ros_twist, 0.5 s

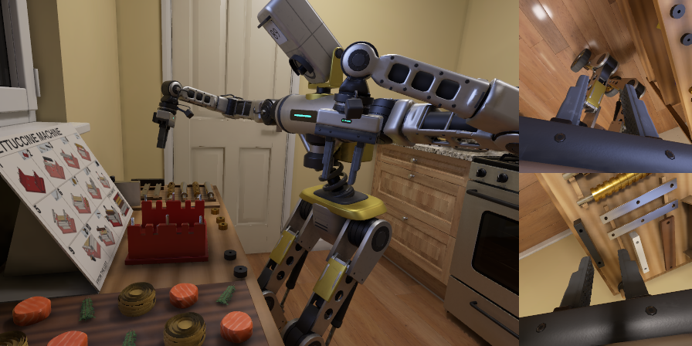R 393 -458 173, 22 6 -97, 47 87 16, 30. L 257 292 213, 1 -9 -100, 51 -86 8, 40. Base. Camera 709 703 341, -53 -82 -22, -84 54 5

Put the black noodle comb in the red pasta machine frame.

right_twist: {linear: {x: 0.062, y: -0.070, z: -0.145}, angular: {x: -0.10, y: 0.33, z: 0.26}}
right_gripper: {position: 0.030}
left_twist: {linear: {x: -0.065, y: 0.081, z: -0.028}, angular: {x: 0.13, y: 0.02, z: 0.29}}
left_gripper: {position: 0.040}
cmd_vel: {linear: {x: 0.000, y: 0.000}, angular: {z: 0.000}}
